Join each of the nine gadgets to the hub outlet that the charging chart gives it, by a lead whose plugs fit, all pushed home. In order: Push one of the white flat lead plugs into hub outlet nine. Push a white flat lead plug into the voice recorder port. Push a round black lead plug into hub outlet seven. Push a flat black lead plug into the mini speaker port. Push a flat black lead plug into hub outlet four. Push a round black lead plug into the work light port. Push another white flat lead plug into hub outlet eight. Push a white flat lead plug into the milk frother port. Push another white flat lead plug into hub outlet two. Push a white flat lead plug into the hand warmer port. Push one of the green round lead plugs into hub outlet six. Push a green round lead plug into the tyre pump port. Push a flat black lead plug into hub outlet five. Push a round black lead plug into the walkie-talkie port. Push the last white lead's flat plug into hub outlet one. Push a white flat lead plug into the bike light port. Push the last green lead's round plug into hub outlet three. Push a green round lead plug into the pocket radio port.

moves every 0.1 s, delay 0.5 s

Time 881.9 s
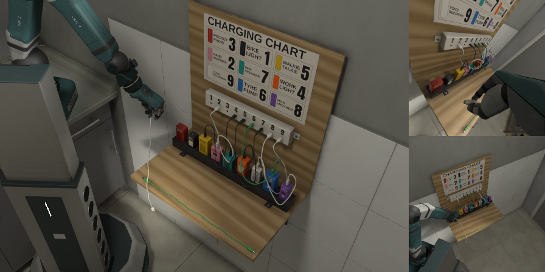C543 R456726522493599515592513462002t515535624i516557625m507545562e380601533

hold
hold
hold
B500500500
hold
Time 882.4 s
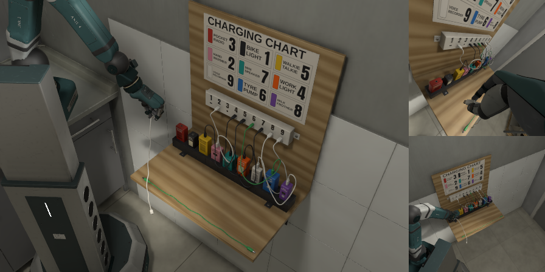C543 R456726521493599515591513462002t515535624i516557625m507545562e380601533

hold
hold
hold
B500500499
B499500496
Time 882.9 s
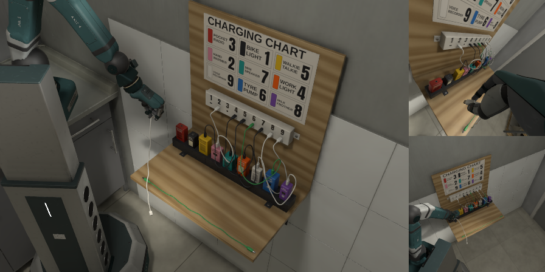C543 R456726522493599515591513462002t515535624i516557625m507545562e380601533

B498500492
B497500491
B498500494
B501500503
R500500502
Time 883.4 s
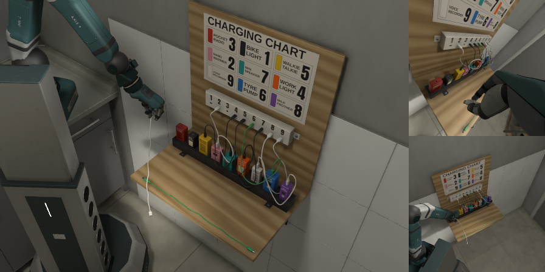C543 R456726522493599515591513462002t515535624i516557625m507545562e380601533

hold
R505500501499498498500
R513500502497496494500
R524501507496494489500
R533502511494492484500
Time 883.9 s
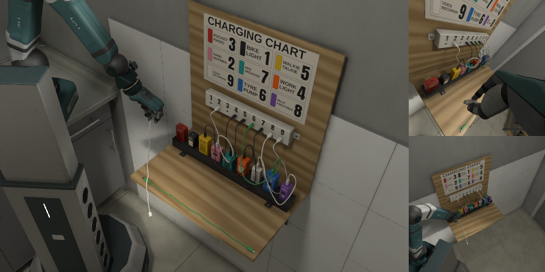C543 R456726519493599515591513460002t515535624i516557625m507545562e380601532

R538502512493490482500
R540502513492490481500
R539503513495493480500
R538504514500497481500
R531505513510505485500
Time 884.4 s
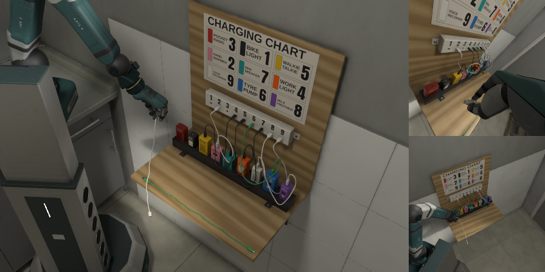C543 R461727521501599512594503465002t515535624i516557625m507545562e383602532

R520506510522513490500
R511507508530518493500
R508508508533519495500
R508509509533519496500
R508509509533518497500
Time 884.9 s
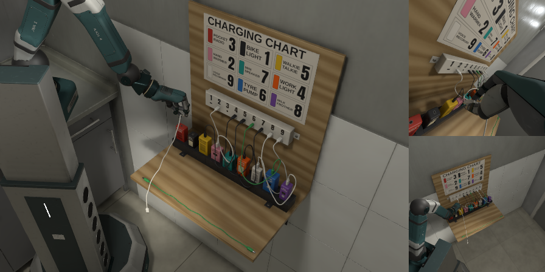C543 R483728527532595504593469478002t515535624i516557625m507545562e399609532

R511507512529515497500
R514505516522510498500
R514504516514505499500
R511502513506501499500
R507500508
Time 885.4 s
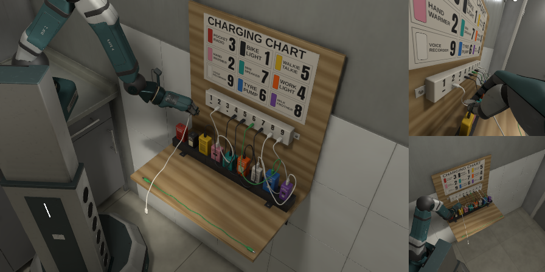C543 R491731533550579536576480438002t515535624i516557625m507545562e410615532

hold
R500500501500500500500
hold
hold
hold
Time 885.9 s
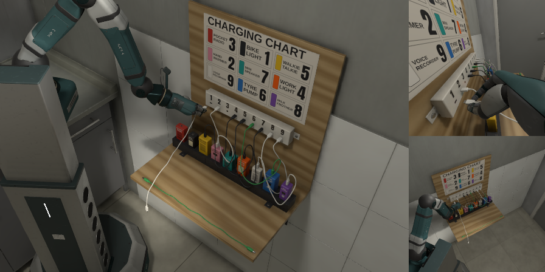C543 R498733541559561553565503424002t515535624i516557625m507545562e416620535

hold
hold
hold
hold
hold
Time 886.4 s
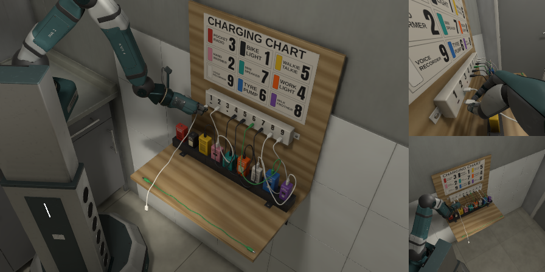C543 R499733542559561553566503425002t515535624i516557625m507545562e416621535

hold
hold
hold
R502500502500499498500t502514495i502488496
R503500504499499496500i502487496
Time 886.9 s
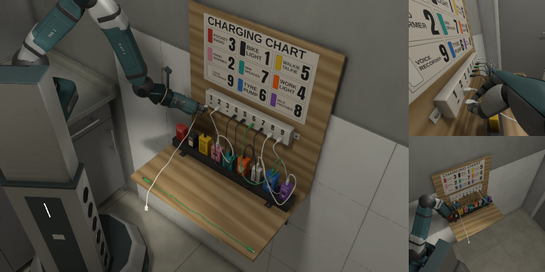C543 R499733542559561553566503425002t515535624i516557625m507545562e416621535

R504501505499498495500
R504501504499499494500
R503500503499499496500
R502500503
hold
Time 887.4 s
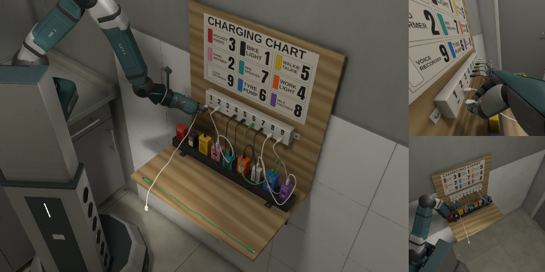C543 R499733542559561553566502425001t516535624i516557625m507545562e416621535

hold
hold
hold
hold
R501499500
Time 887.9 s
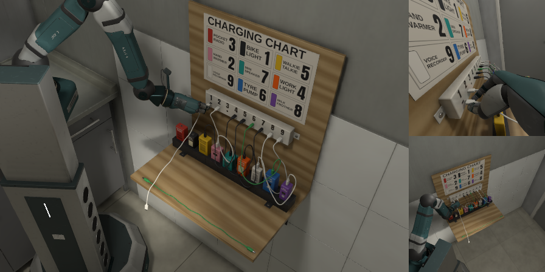C543 R501734544562557554567496426001t516536624i516558626m507545562e419624536

hold
R501499501t501513496i503485495
hold
R501500501500500500500
R501500501
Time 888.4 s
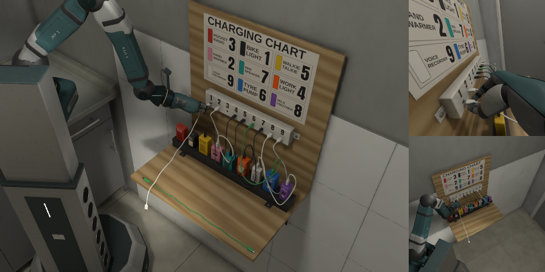C543 R501734544562557554568496426001t516536624i516558626m507545562e419624536

R501500502
R501500502
hold
hold
hold
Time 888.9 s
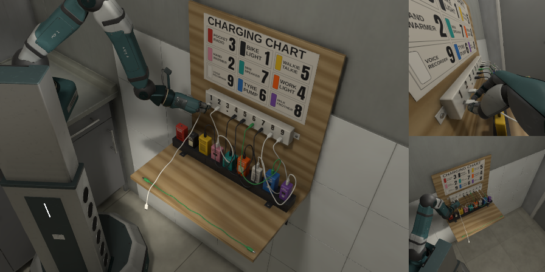C543 R501733544562557554568496426001t515536624i517558626m507545562e419624536

hold
hold
R501500502t503519493i502480491
R501501503t504520492i503478490
R501501503500500500500
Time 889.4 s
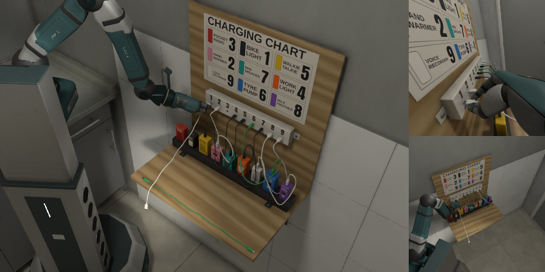C543 R501733545562557554568496426001t515536624i517558626m507545562e419624536

Ri504479491
R502500502
hold
hold
hold
hold
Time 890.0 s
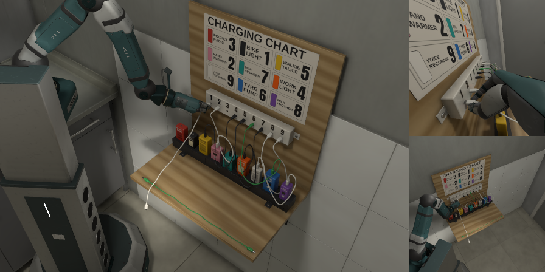C543 R501733545562557554568496427000t515536624i516557626m507545562e419624537

R502501503t504526488i504472486
Rt505527487i505471485
R502500504500500500500i505470485
R503500504
hold
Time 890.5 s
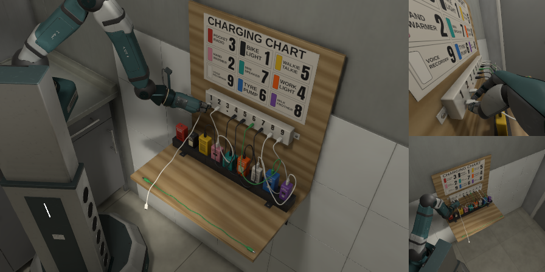C543 R502733545562557554568496427000t515536623i517557626m507545562e419624537

hold
hold
hold
hold
R502501504t507531484i507465480
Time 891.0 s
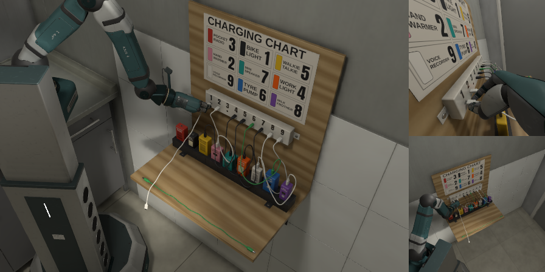C543 R502733545562557554568497427000t514537623i516557626m507545562e419624537

R503501504t507532483i508464479
R503501505500499500500t507533483
R503501505
hold
hold
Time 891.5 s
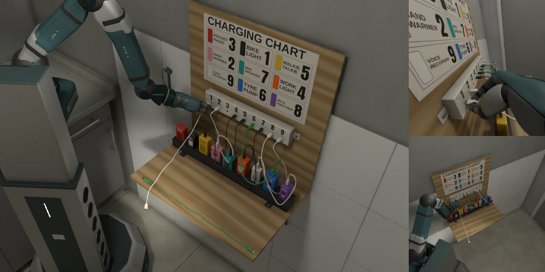C543 R502733545561557554568497427000t514537623i516558626m507545562e419624537

R503501505
hold
hold
hold
R503500506
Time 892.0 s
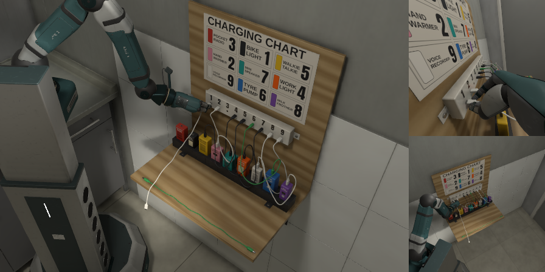C543 R502733546561557555568497427000t514538623i516558626m507545562e419624537

Rt509532484
R503500506
hold
hold
hold
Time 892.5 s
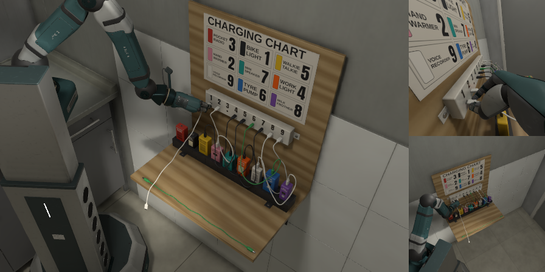C543 R502733546561557555568497427000t513538623i516558626m507545562e419624537

hold
hold
R504501505
hold
R504501506
hold
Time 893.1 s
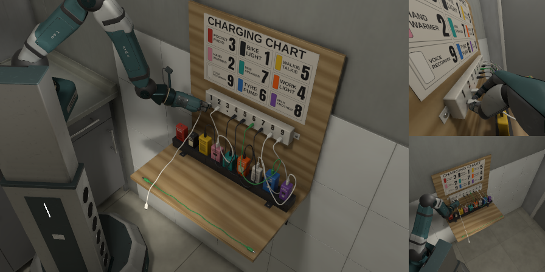C543 R502733546561557555568497427000t514538623i516558626m507545562e419624537

hold
R504501506
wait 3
R503501505t509531485
R502501503
R502501501
R501500500
R501500500500500500500t509531484i509463478
hold
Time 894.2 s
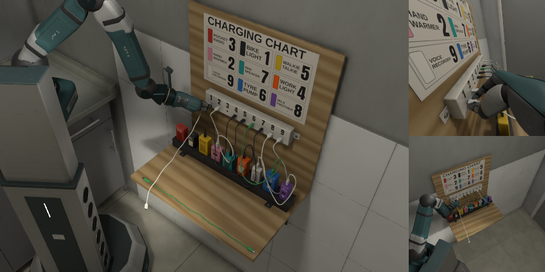C543 R502733546561557555568497427000t514538623i516558626m507545562e419624537

hold
Rt506525489i506471486
Rt502509497i502490496
Rt500499500i500501500
Rt500497500i500503500
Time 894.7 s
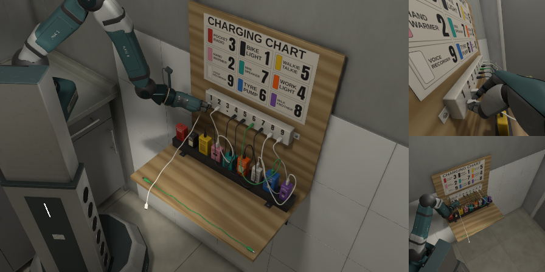C543 R502733546561557554568497427000t515537623i516558626m507545562e419624537

Rt500495500i499504500
hold
Rt500498500i499503500m500500501
R500500500m500500502
Rm500499507
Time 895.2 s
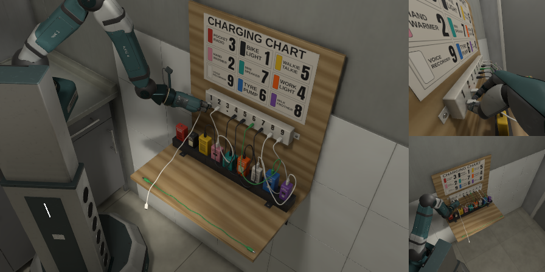C543 R502733546561557554568497427001t516536623i516559626m507545562e419624537

Rt500499501m500499505
Rm500499507
R498500498m500500505
R496500496500501500500m499500505
R495500495
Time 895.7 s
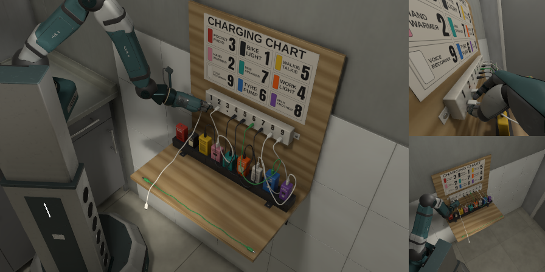C543 R502733546561557554568497427008t515531623i515563626m507545563e419624537

R495500494499501500500
R495500494m500500501
R496500494
R497500496
R499500499500500500500
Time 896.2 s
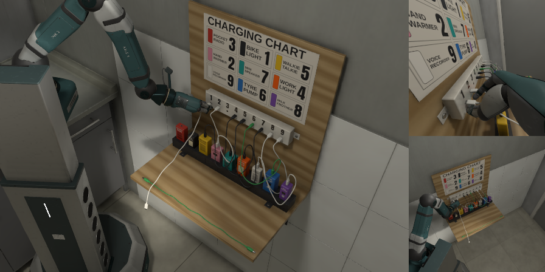C543 R502733545562557554568497427009t515530624i515564626m507544572e419624537

hold
hold
hold
R500501500t500505500i501493500
R500502500
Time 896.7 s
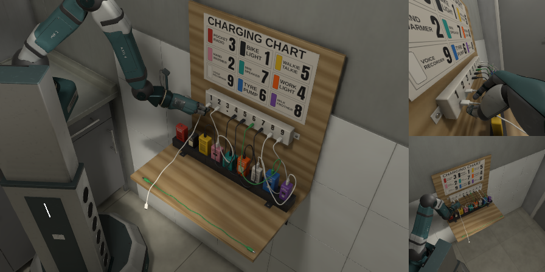C543 R500733542562558553567496426009t515530624i515564626m506543574e418623535

Rt500505500i501493499
hold
Rt500505498i501492497m500500499
Rt500502500i500499500m501500500
Rt500506498i501495498m500500499
R500500501t501513496i502489496m500500497
R501500501t501518493i503483493
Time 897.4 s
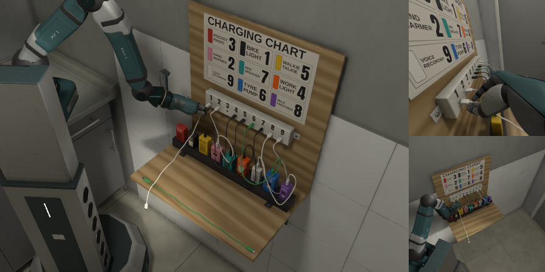C543 R500734542562558553567496426001t515535624i516557626m506544574e419624536

R502500502t501516494i503484494m500500497
Rt501515494i502486494m500500497
Rt501513495i502488495m500500497
Rt501509497i501492497m500500497
Rt500507498i501494498m500500497
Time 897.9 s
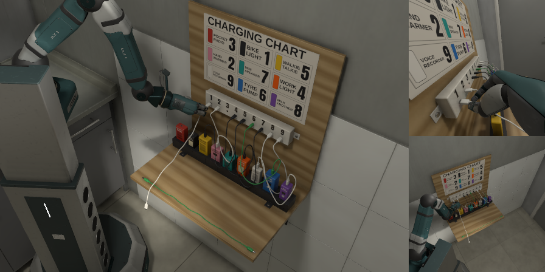C543 R500734543562558553567496426000t516538624i517553624m506544573e419624536

Rt500506498i501495498m500500497
Rm500500497
R502499502t501511496i502490496m500501498
Rt501514495i502487495m500501498
R503499503
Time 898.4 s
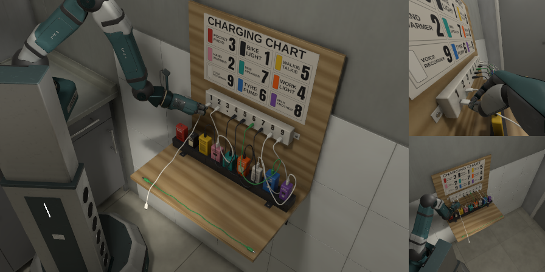C543 R500734543562558553567496426000t516540623i517551624m506544568e419624536

R504499503
R504499503500500499500i502487494
hold
hold
R503501503500500500500t501514495m500500499
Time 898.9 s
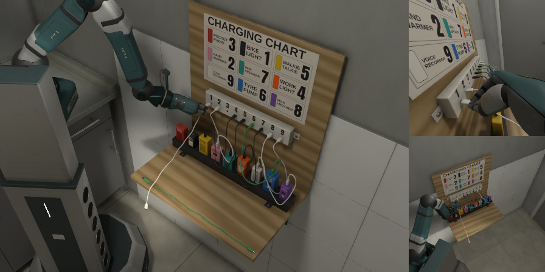C543 R500734543562558553567496426000t516540623i517551624m506545564e419623536

hold
hold
R505501503
R506501503
R507501503
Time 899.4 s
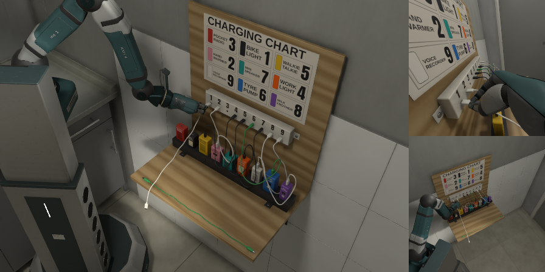C543 R500733543562557553567496426000t516540623i517551624m506545563e419623536

hold
R506500504
hold
hold
hold
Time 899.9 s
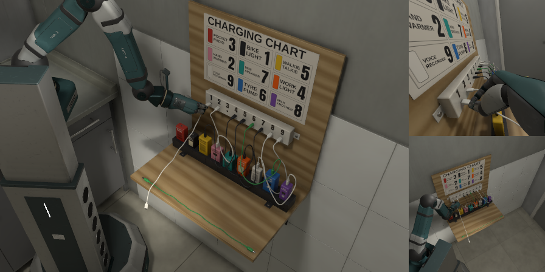C543 R500734543562557553567496426000t516541623i517551624m506545563e419624536

R505500503
R506500503
hold
R506501504500499500500
hold
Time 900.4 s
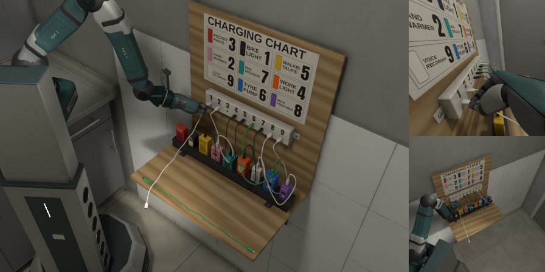C543 R501734544562557554567496426000t516541623i517551624m506545563e419624536

hold
R505501504
hold
hold
R505500504
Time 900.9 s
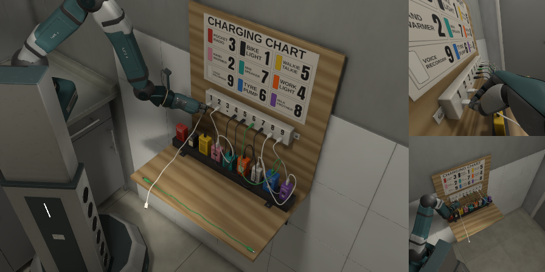C543 R501734544562558554567496426000t515541623i517552624m506545563e419624536

R503500504t501506497i501493497m500500502
R502500502500500499500t500494500i499506500m500499507
R500500500t500485501i499514501m500500507
R499500499500501500500t501483502i499514501m500499508
R498499497i499512501
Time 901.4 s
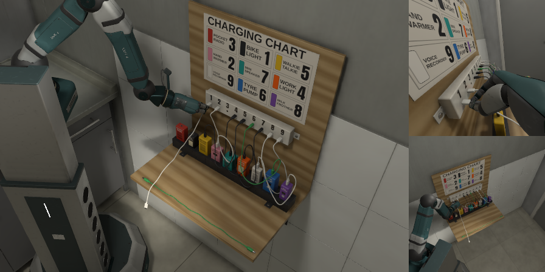C543 R501734544562558554568496426000t515542623i517552624m506545563e419624536

R496497495t500496500i499504500m500499504
R494495494499501500500
R491492492i500499500
R488487491497501501500
R489474493493498503500
